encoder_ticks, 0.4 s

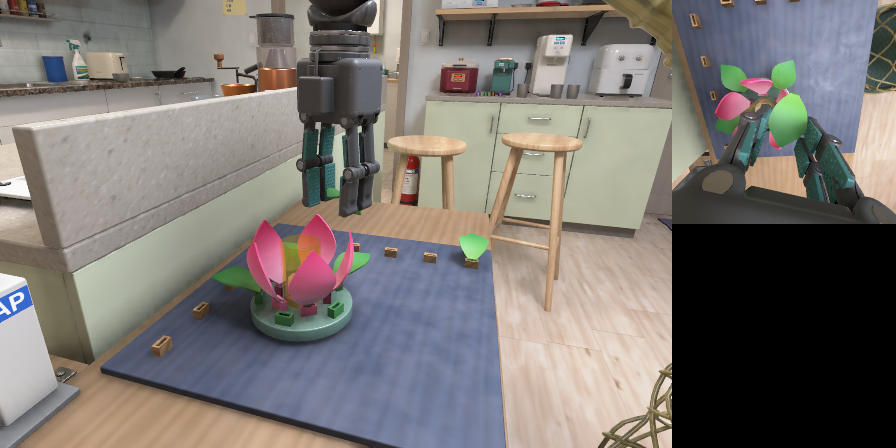R joints 128 17 54 100 -55 -65 4, 710 43 186, 1 1 -100, -86 51 0, 42. Torso joints 473. Base. Camera 652 509 331, 12 -92 -37, -99 -13 1
3505,2241,2665,3185,1424,1310,2093,42,473,0,0,2048

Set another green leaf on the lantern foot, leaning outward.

3423,2146,2732,3018,1417,1250,1852,41,474,0,0,2048
